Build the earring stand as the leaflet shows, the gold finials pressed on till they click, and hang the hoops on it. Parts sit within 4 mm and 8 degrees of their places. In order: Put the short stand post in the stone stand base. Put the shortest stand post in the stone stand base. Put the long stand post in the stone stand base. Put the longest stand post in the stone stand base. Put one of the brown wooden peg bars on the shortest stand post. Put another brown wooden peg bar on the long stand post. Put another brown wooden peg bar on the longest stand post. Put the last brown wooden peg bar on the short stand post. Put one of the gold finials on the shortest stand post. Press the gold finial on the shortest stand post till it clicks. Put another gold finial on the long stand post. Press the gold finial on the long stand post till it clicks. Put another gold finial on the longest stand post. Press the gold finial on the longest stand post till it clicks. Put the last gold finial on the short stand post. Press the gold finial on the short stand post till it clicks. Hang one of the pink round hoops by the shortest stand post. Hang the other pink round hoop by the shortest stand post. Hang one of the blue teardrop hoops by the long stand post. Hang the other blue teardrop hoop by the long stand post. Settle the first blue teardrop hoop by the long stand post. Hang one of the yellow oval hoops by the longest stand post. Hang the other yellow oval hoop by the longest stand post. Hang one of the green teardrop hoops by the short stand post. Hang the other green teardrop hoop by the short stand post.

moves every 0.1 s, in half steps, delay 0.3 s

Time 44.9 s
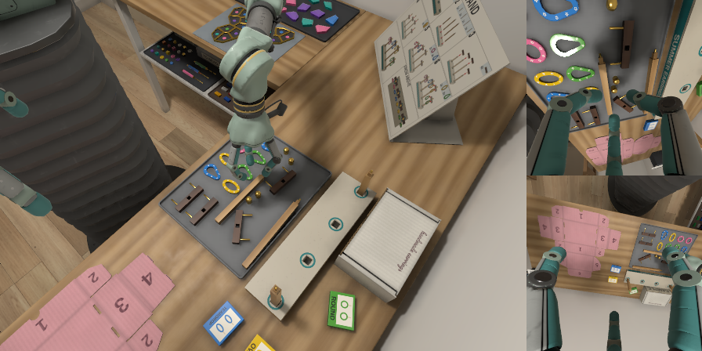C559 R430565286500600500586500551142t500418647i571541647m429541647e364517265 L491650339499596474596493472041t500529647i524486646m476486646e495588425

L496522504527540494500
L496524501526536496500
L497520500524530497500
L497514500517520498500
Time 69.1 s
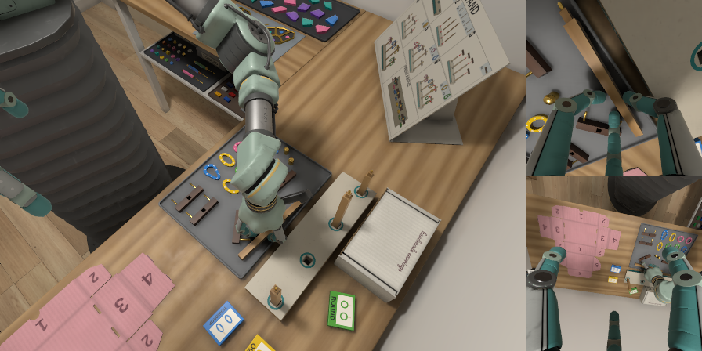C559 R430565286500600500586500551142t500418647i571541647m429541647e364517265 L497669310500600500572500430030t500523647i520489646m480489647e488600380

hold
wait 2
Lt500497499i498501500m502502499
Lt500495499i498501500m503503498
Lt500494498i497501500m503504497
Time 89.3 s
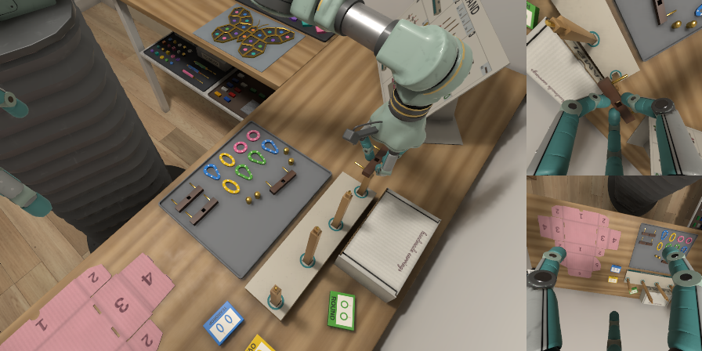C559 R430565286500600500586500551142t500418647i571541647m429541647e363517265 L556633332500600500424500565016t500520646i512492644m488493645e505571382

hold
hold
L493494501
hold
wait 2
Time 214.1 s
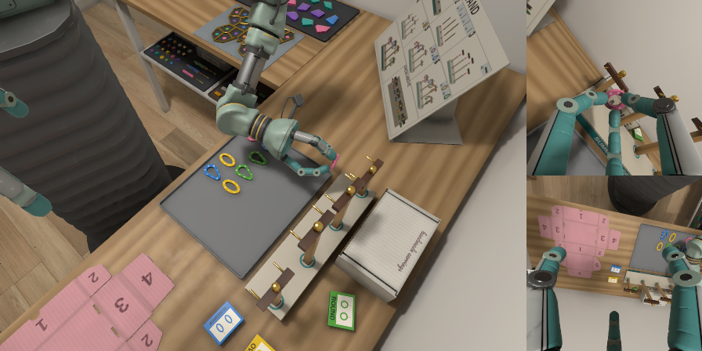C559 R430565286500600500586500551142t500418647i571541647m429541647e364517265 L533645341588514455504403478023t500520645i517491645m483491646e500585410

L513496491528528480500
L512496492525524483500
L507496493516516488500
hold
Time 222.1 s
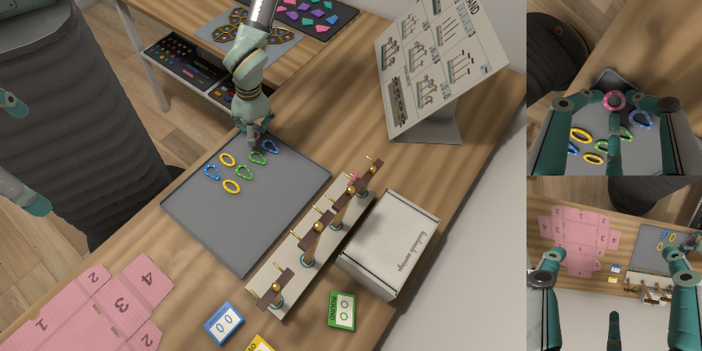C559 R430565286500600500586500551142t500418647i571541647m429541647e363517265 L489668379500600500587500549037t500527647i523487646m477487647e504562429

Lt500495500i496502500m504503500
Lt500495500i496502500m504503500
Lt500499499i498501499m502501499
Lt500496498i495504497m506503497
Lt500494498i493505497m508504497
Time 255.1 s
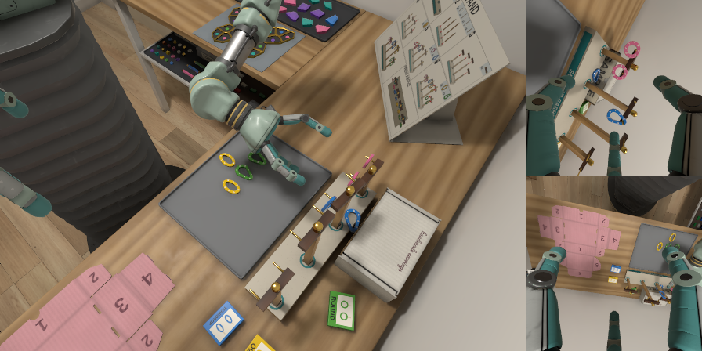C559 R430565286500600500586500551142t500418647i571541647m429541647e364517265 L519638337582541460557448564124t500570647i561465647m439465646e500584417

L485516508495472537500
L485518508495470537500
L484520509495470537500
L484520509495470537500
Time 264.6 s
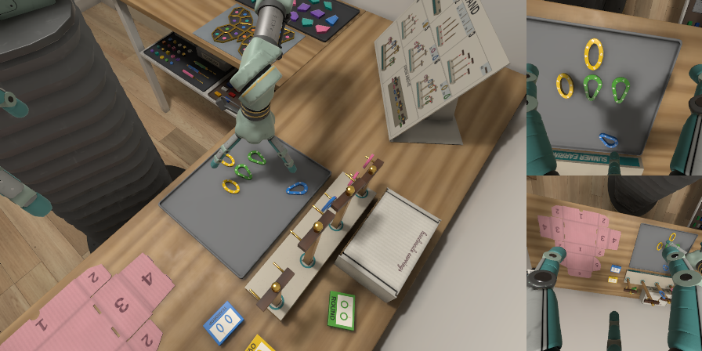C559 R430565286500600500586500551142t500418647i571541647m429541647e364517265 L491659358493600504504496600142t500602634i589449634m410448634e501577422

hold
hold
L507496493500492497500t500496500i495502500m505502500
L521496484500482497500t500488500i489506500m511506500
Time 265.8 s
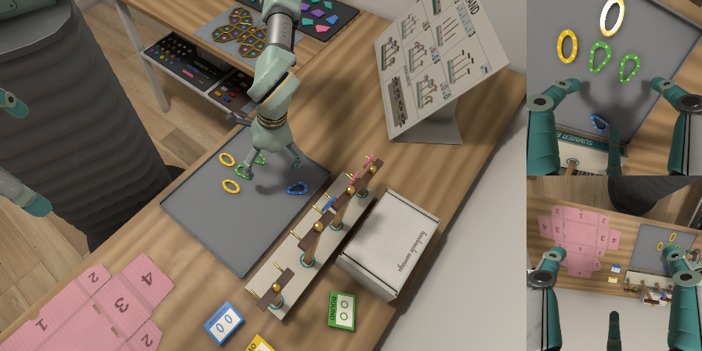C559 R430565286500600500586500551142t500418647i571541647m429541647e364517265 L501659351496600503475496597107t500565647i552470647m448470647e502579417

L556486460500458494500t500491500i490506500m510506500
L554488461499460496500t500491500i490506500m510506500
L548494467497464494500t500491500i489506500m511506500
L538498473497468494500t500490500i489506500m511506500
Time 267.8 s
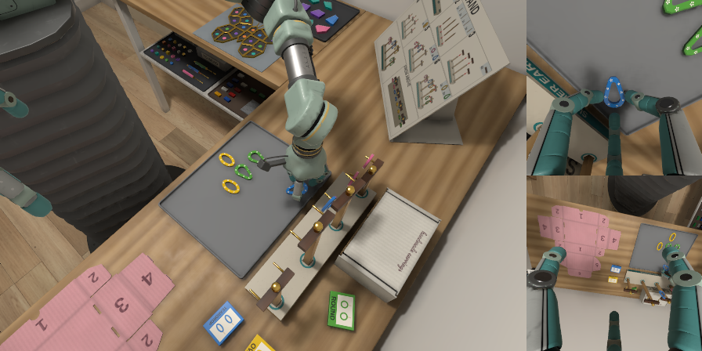C559 R430565286500600500586500551142t500418647i571541647m429541647e363517265 L519667338500600500432500574036t500526647i522487647m477487647e500586403

hold
Lt500495500i497502500m504502500
Lt500494500i496503500m505502500
Lm505502500
Lt500494500i496503500m505502500
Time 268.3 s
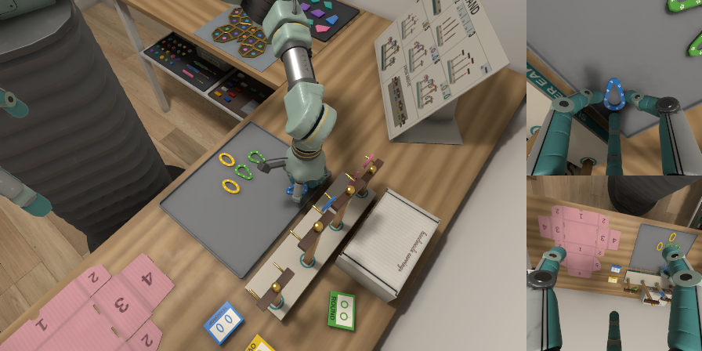C559 R430565286500600500586500551142t500418647i571541647m429541647e363517265 L519668338500600500432500574036t500526647i523487647m477487647e500587403

Lt500498499i498501499m502501499
Lt500495498i494503497m506504497
Lt500493497i491505496m508505496
Lt500495499i493504498m506504498
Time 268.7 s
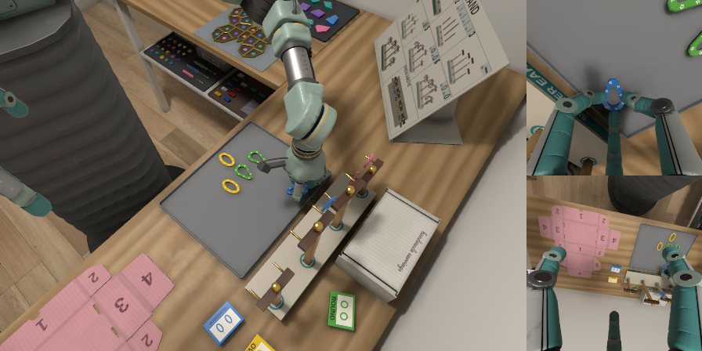C559 R430565286500600500586500551142t500418647i571541647m429541647e364517265 L519668338500600500432500574026t500520647i519489647m482489647e500587403

Lt500495499i493504498
Lt500495498m507504497
Li493504497
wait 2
L497488503
L497478503499498501500
L497466503493494504500
L499462501484490506500
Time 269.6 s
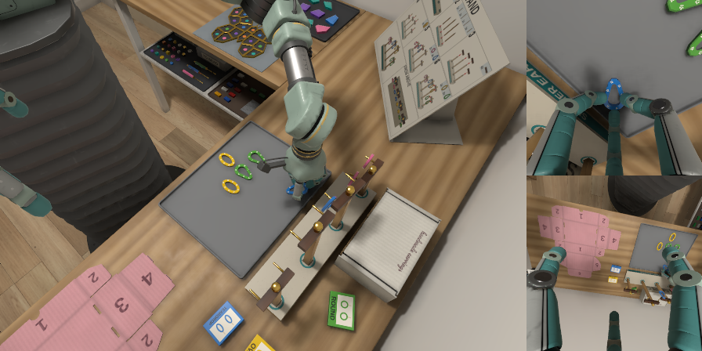C559 R430565286500600500586500551142t500418647i571541647m429541647e364517265 L519668338500600500432500574023t500518646i518490647m483490646e500587403

L498464504476484509500
L500468506468478513500
L501470507464474514500
L501472507462472515500
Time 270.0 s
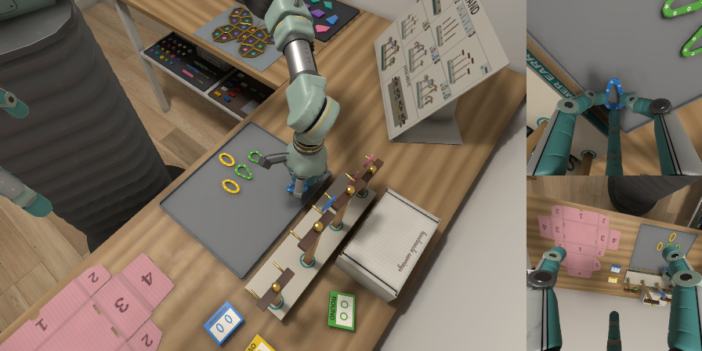C559 R430565286500600500586500551142t500418647i571541647m429541647e364517265 L519664338499600497430501572022t500518646i518489647m483491646e501585405

L503472506462472515500
L503472506462472515500
L503472506463470512500
L503474506463470512500
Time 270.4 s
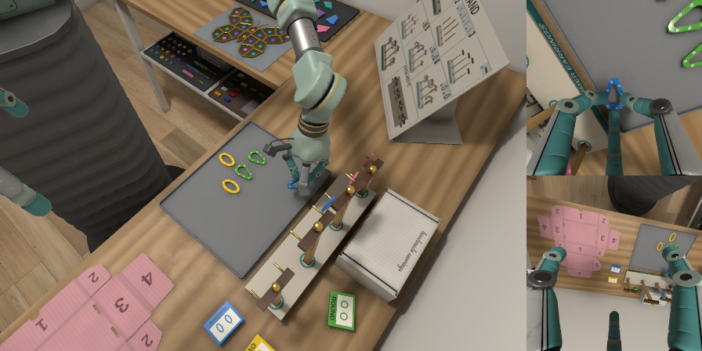C559 R430565286500600500586500551142t500418647i571541647m429541647e363517265 L520660339493597478421508561022t500518646i518489647m483491646e501581416

L500474506464468514500
L503474506464468514500
L503472503465468513500
L503472503464468511500
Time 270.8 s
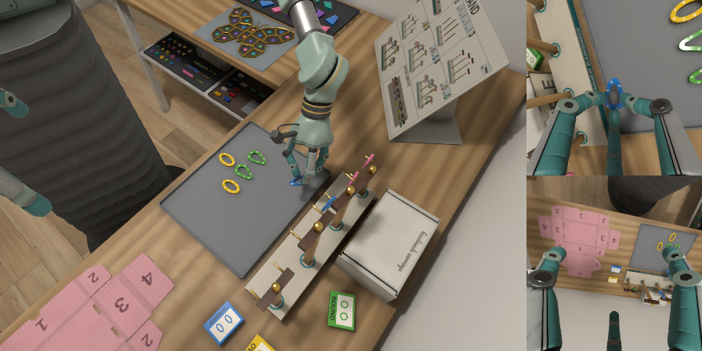C559 R430565286500600500586500551142t500418647i571541647m429541647e363517265 L520656339490589456411512544022t500518646i518490647m483491646e500578426

L503472500464466511500
L503472500465466513500
L503472497465466513500
L503472497465466513500
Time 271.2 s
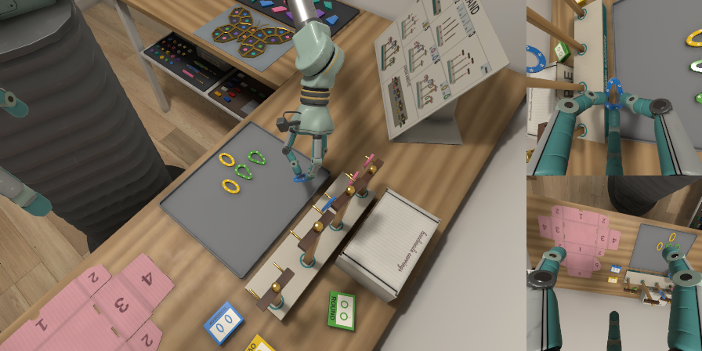C559 R430565286500600500586500551142t500418647i571541647m429541647e363517265 L521651339493578438404511525022t500518646i518490647m483491646e499574433

L502474496467464511500
L502474496467464511500
L503472494468464510500
L502474493468464510500
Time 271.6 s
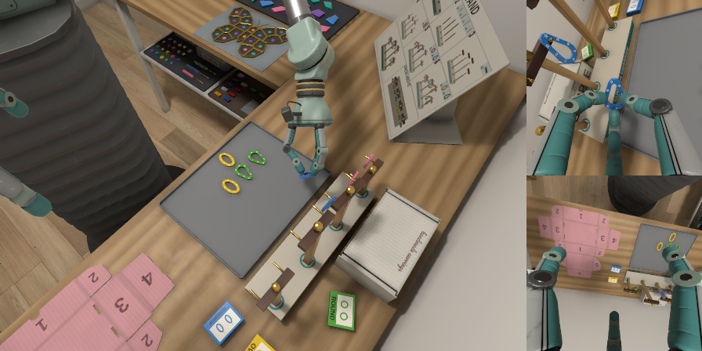C559 R430565286500600500586500551142t500418647i571541647m429541647e363517265 L522647338501564423400507504022t500518646i518490647m483491646e496574439

L503474492468464510500
L502476490470462511500
L502476490470462511500
L501476489471462510500
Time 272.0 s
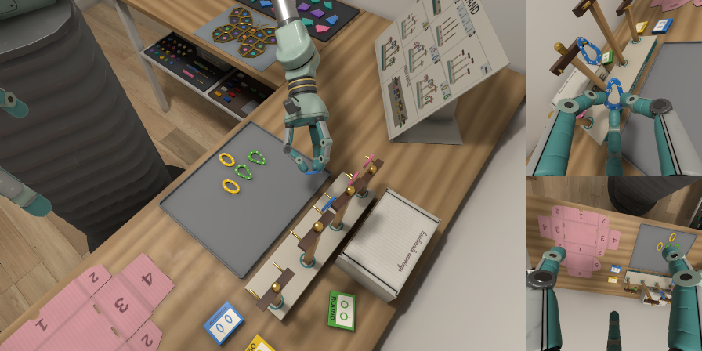C559 R430565286500600500586500551142t500418647i571541647m429541647e363517265 L524642336514550414402499483022t500518646i518490647m483491646e491579444

L501478489471462510500
L502480487470462508500
L503480486470460508500
L503484486473460509500
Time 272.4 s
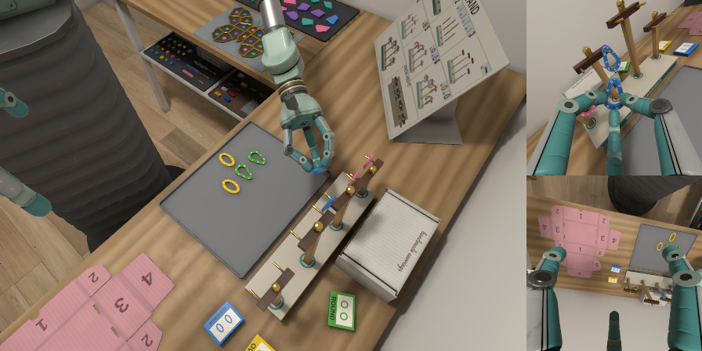C559 R430565286500600500586500551142t500418647i571541647m429541647e363517265 L525639335530536412408488463022t500518646i518490647m483491646e487585446

L503484486473460509500
L503488486473460509500e455574468
L503490486473458509500e447582462
L503490486474458507500e444582456
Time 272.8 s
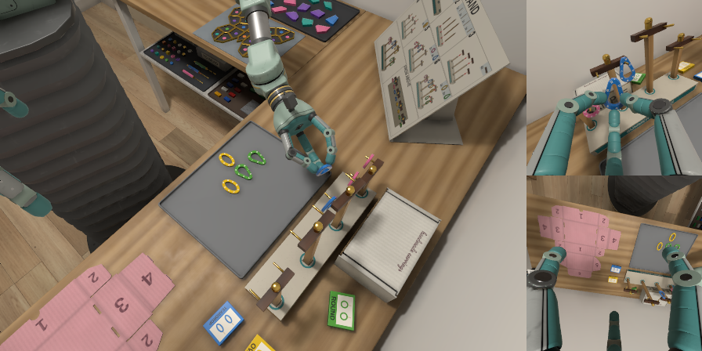C559 R430565286500600500586500551142t500418647i571541647m429541647e364517265 L527635332548524416419475447022t500518646i518490647m483491646e482593445

L502492487477462507500e448576452
L502496490481468506500
L500496494487478504500
hold
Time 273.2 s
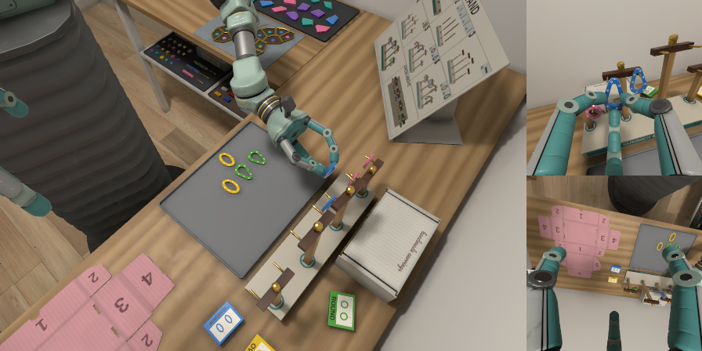C559 R430565286500600500586500551142t500418647i571541647m429541647e364517265 L528634330566515426435462434022t500518646i518490647m483491646e474605440

hold
hold
hold
L506500495499500501500
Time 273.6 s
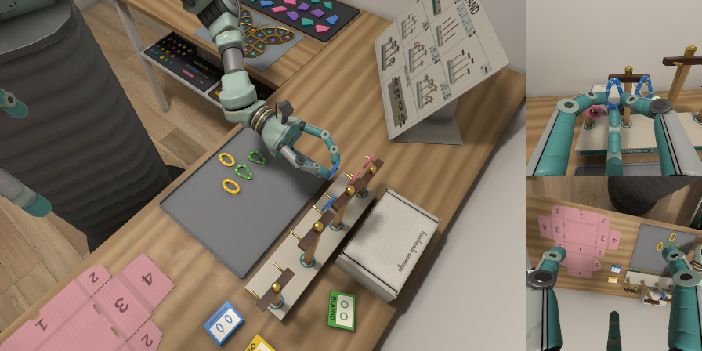C559 R430565286500600500586500551142t500418647i571541647m429541647e364517265 L529633329576511436447454429022t500518646i518490647m483491646e468613434

L515502489496498504500
L524502481
L526504479496498504500
L524506481
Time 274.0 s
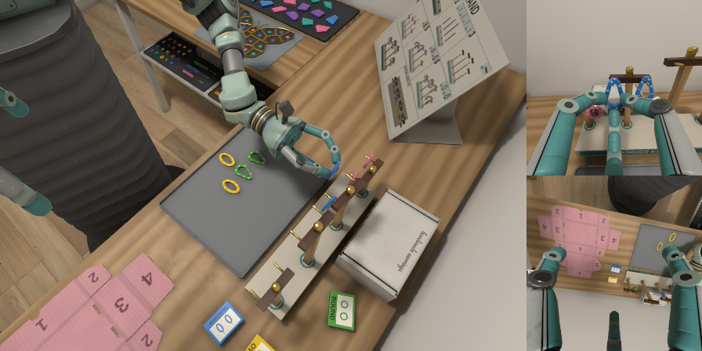C559 R430565286500600500586500551142t500418647i571541647m429541647e364517265 L530634329576511436447454429022t500518646i518490647m483491646e467614434

L518508487
L507510493
L500508497
L497506500
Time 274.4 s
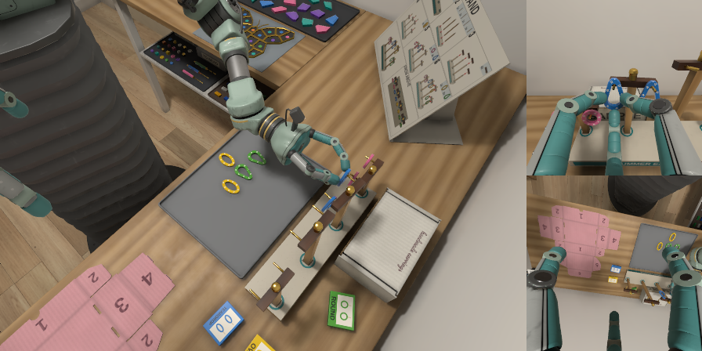C559 R430565286500600500586500551142t500418647i571541647m429541647e364517265 L534635325577511437449451430022t500518646i518490647m483491646e469615430

hold
hold
hold
hold
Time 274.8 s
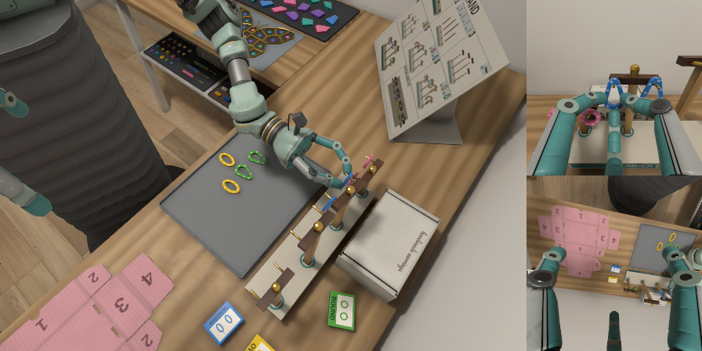C559 R430565286500600500586500551142t500418647i571541647m429541647e364517265 L535637325576511437449451430022t500518646i518490647m483491646e468616428

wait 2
Lt500503500i502499500m498499500
Lt500502500
hold
Lt500502500i502499500m498499500
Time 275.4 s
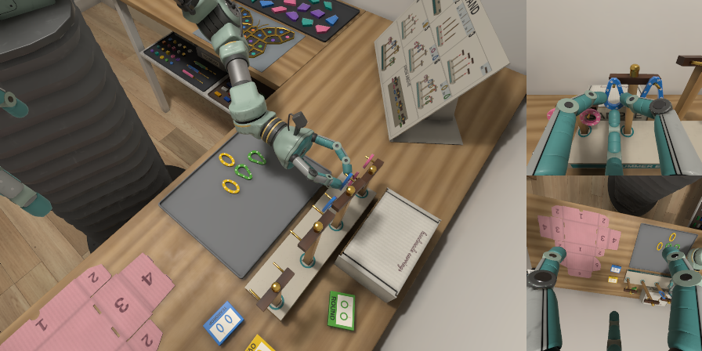C559 R430565286500600500586500551142t500418647i571541647m429541647e364517265 L535637325576511437449451430022t500518646i518490647m483491646e468616428

Lt500501500i502499500m498499500
hold
hold
hold
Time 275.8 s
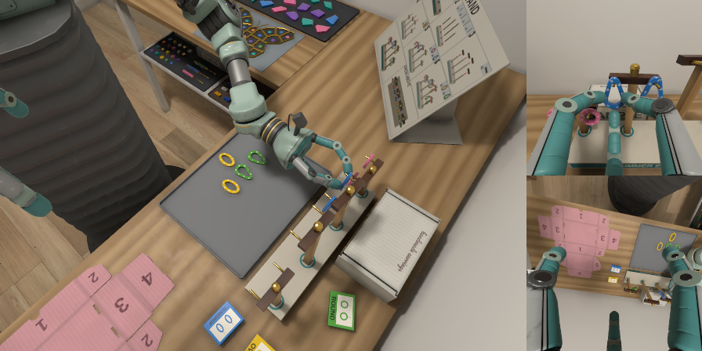C559 R430565286500600500586500551142t500418647i571541647m429541647e364517265 L535637325576512437449451430027t500521646i520489647m482490646e468616428

hold
L485494511t500507500i503498500m496497500
L475492517499502501500
L460492512496504504500
L455492498490506507500
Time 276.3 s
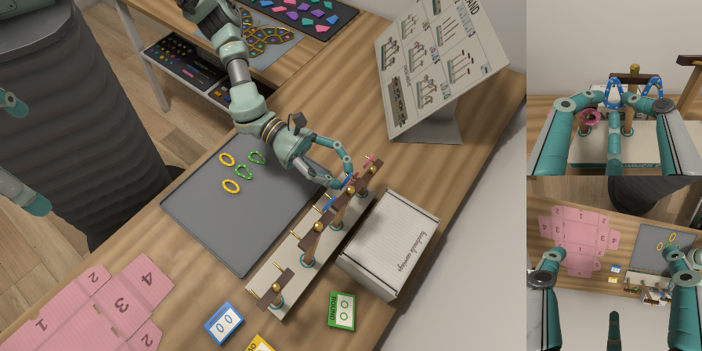C559 R430565286500600500586500551142t500418647i571541647m429541647e364517265 L535637325576512437449451430029t500521646i521488647m480489646e468616428

L452494471485508511500
L456496448482512513500
L468498438482512513500
L480498442484510512500
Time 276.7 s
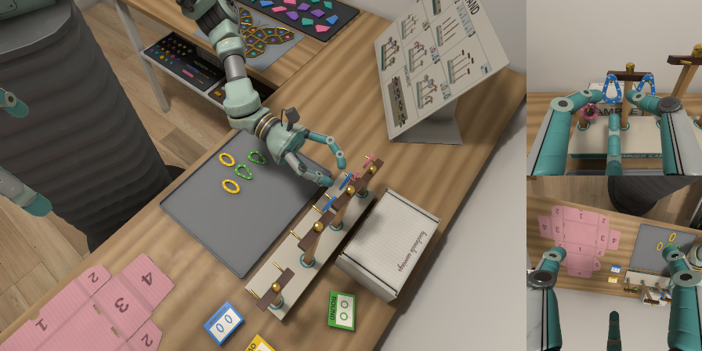C559 R430565286500600500586500551142t500418647i571541647m429541647e364517265 L530636326575512435449448431039t500528646i524486647m477486646e467615431

L489500461
hold
hold
hold
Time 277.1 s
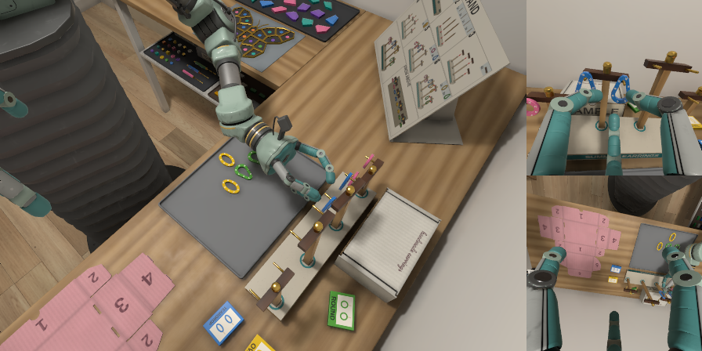C559 R430565286500600500586500551142t500418647i571541647m429541647e364517265 L524637317570511430449438440039t500528646i524486647m476486646e465618426

hold
hold
L502496496503500500500
L506498492
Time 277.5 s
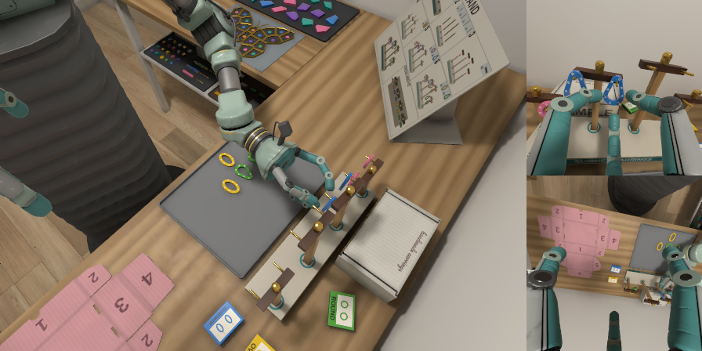C559 R430565286500600500586500551142t500418647i571541647m429541647e364517265 L524637315569510429450436442039t500528646i524486647m476486646e465619424

L512498486
L513500485
L513500485
L512498486
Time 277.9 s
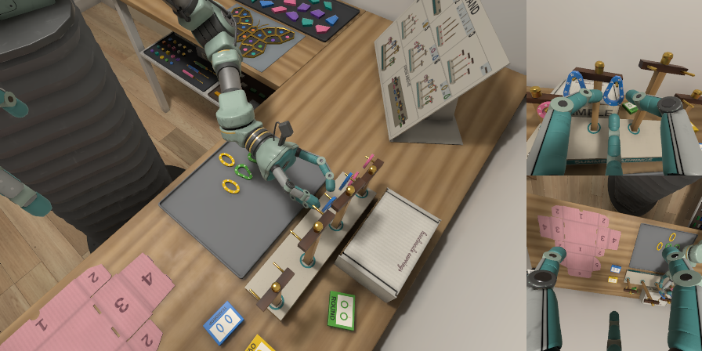C559 R430565286500600500586500551142t500418647i571541647m429541647e364517265 L524637314569511429450437441039t500528646i524486647m476486646e466619424

L508498490
hold
hold
hold
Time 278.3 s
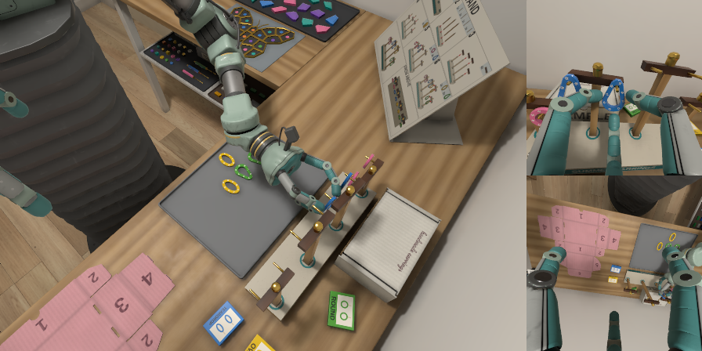C559 R430565286500600500586500551142t500418647i571541647m429541647e364517265 L527637312569511429450437441039t500528646i524486647m476486646e467619421

Lt500496500i496502500m503502500
Li496503500
Lt500496500i496503500m503502500
Lt500501500i500500499m504502500
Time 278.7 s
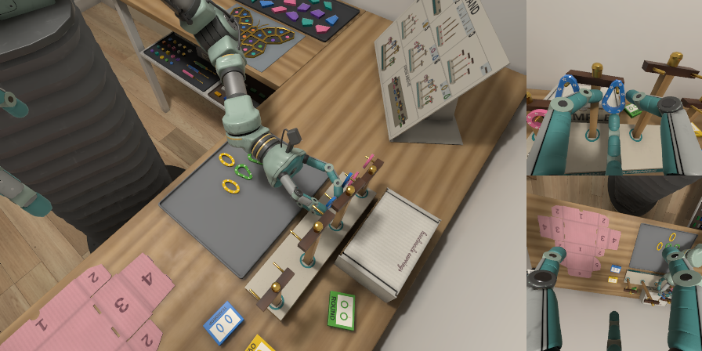C559 R430565286500600500586500551142t500418647i571541647m429541647e364517265 L527637311569511429450437441039t500528646i524486647m476486646e467619420

Lt500498499i496502498m502502499
Lt500494497i492505496m506504497
Lt500493498
hold
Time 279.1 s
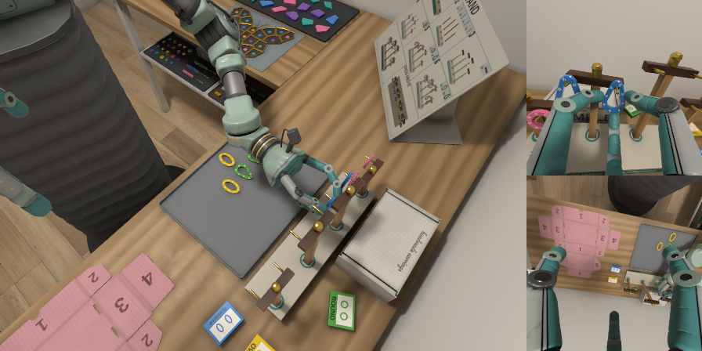C559 R430565286500600500586500551142t500418647i571541647m429541647e364517265 L527637311569511429450437441035t500526647i522487647m479487647e467619420

Li493505498m506502498
hold
hold
hold
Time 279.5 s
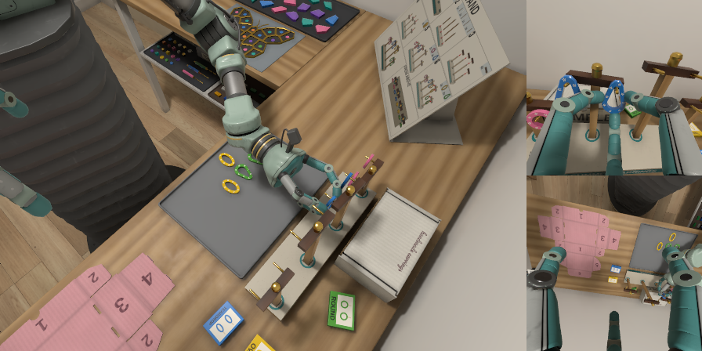C559 R430565286500600500586500551142t500418647i571541647m429541647e364517265 L527637311569511429450437441033t500525646i521487646m479489646e467619420

L496494501501494499500
L493492501503486497500
L490492501504480499500
L489496499504478499500
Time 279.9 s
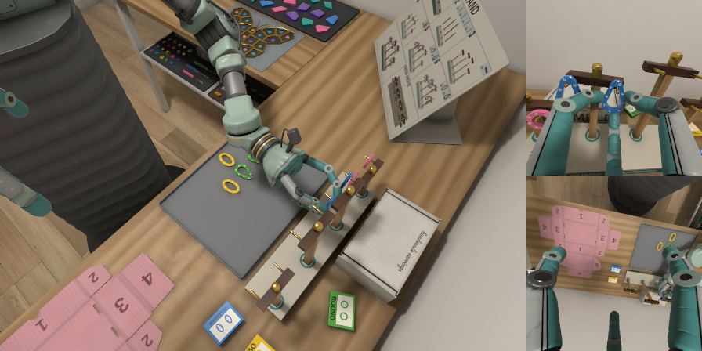C559 R430565286500600500586500551142t500418647i571541647m429541647e364517265 L527637311569511429450437441033t500524646i521487647m480488646e467619420

L492500500
L493502501501492499500
hold
hold
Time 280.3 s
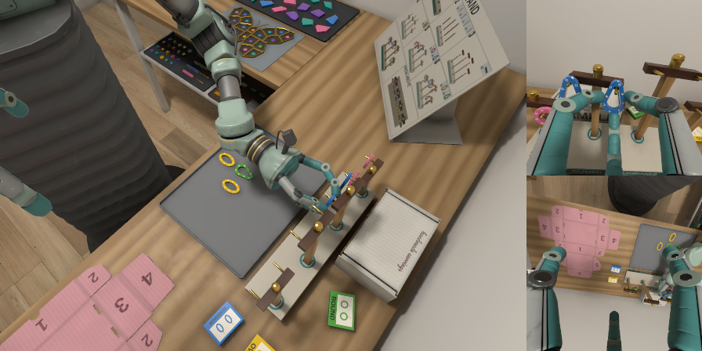C559 R430565286500600500586500551142t500418647i571541647m429541647e364517265 L527637311575512435455438436033t500524646i521487647m480488646e465621417

L499498501
hold
hold
hold
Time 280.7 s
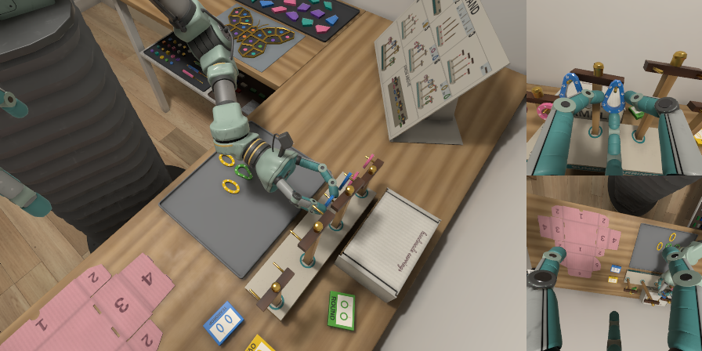C559 R430565286500600500586500551142t500418647i571541647m429541647e364517265 L526637311578512438457439434033t500524646i521487647m480488646e463622416

hold
Lt500498499i497503498m501500499
Lt500503500i502499500m498499500
Lt500502499
Lt500502499
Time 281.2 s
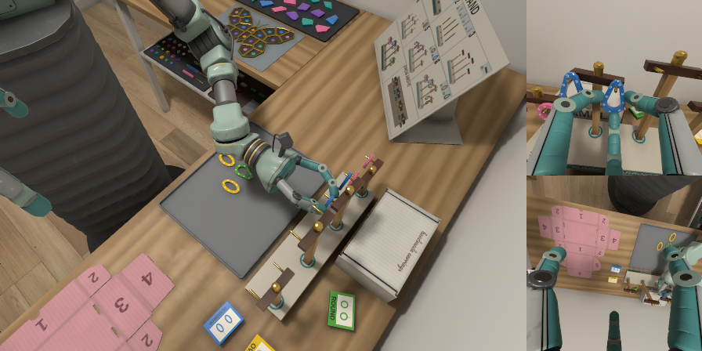C559 R430565286500600500586500551142t500418647i571541647m429541647e364517265 L527638311578512438457439434033t500525646i522487647m480488646e463622416

Lt500503500i502498500m498499500
Lt500502501i502499500
Lt500501501i502499500
hold
Lm499499501
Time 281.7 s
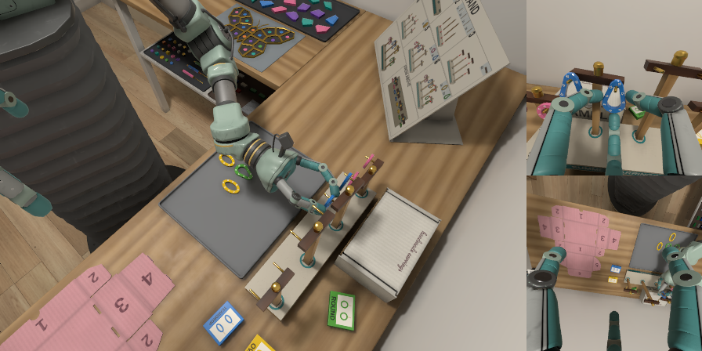C559 R430565286500600500586500551142t500418647i571541647m429541647e364517265 L527638311578512438457439434038t500528646i524486647m478487646e463622416

hold
Li501500500
hold
hold
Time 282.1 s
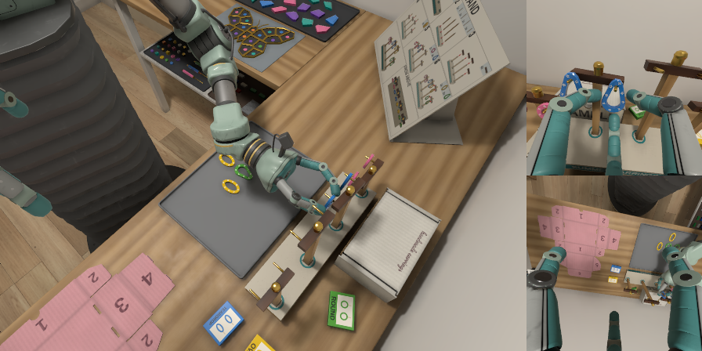C559 R430565286500600500586500551142t500418647i571541647m429541647e364517265 L527638311578512438457439434042t500529647i525485647m476486647e463622416

L482494513t500499500i498501500m501501500
L469490528
L457490539503506497500
L457488542506514495500
L463490536512524489500
L470492533515532487500
